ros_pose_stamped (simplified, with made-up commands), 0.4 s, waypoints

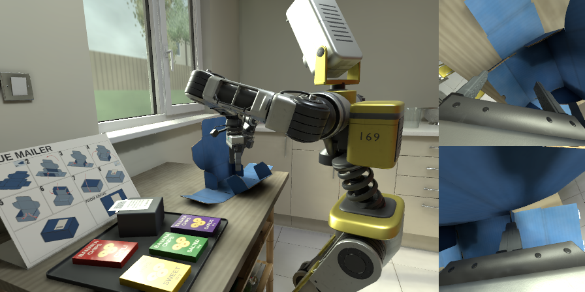R 516 -175 91, 35 6 -94, 6 -100 -4, 0. L 411 -2 121, 1 0 -100, 74 -68 0, 99. Base. Camera -179 835 403, 61 -77 -20, -79 -62 -3
right_pose: {position: {x: 0.5162, y: -0.1752, z: 0.0910}, orientation: {x: -0.983, y: -0.028, z: -0.178, w: 0.026}}
right_gripper: {position: 0.0000}
left_pose: {position: {x: 0.4106, y: -0.0019, z: 0.1209}, orientation: {x: 0.915, y: 0.403, z: 0.003, w: 0.001}}
left_gripper: {position: 0.0989}
base: {forward: 0.0000, left: 0.0000, turn_left: 0.000}

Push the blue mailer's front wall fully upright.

right_pose: {position: {x: 0.5188, y: -0.1776, z: 0.0796}, orientation: {x: -0.984, y: -0.027, z: -0.175, w: 0.022}}
left_pose: {position: {x: 0.3847, y: 0.0245, z: 0.1126}, orientation: {x: 0.736, y: 0.677, z: -0.001, w: -0.002}}
base: {forward: 0.0001, left: 0.0001, turn_left: 0.000}
